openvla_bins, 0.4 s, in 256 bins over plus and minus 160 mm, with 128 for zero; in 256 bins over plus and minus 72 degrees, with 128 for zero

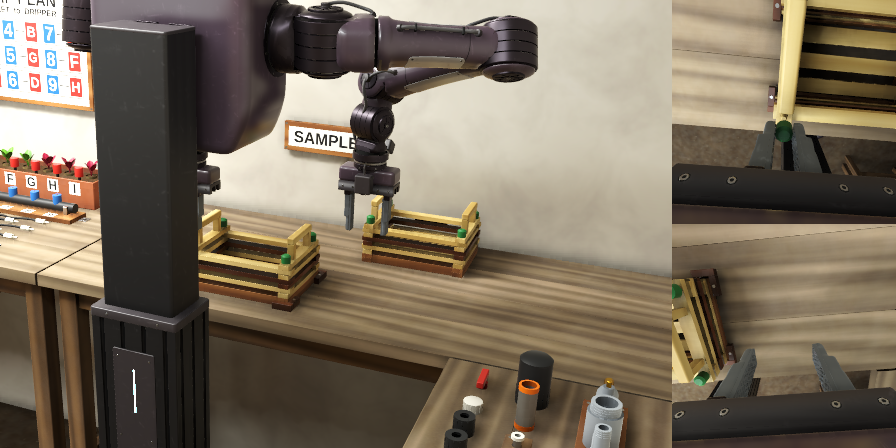R 61 4 1702, -4 94 33, 94 15 -31, 61. L -295 -3 1761, -4 94 32, 94 14 -31, 18. Base. Camera 1535, 4 -94 -33

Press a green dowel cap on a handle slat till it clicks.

128 128 128 128 128 128 141 127 143 134 127 128 128 0 128 128 128
